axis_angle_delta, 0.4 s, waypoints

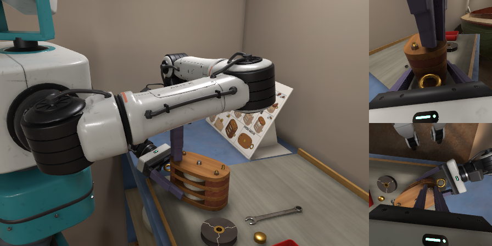R 409 -26 135, 0 0 -100, 37 93 0, 22. L 438 -59 34, 25 -92 -31, -97 -26 0, 98. Base. Camera -59 -652 552, 58 72 -38, 79 -62 1

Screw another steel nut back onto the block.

right position: 0.0 0.0 0.0; rotation: 0.00 0.00 1.00 53.8
left position: 0.0 0.0 0.0; rotation: -0.26 0.81 0.52 0.3; gripper: 8.8
